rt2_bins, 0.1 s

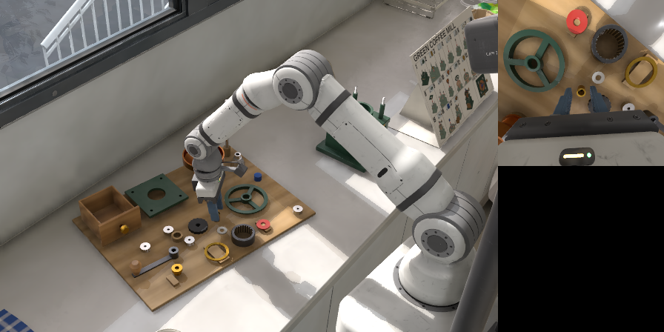R 631 76 41, -12 -8 -99, -54 84 0, 34. Base. Camera -281 953 1233, 52 -57 -64, -73 -69 2

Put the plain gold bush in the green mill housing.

0 128 128 126 128 128 126 175 128 128 128
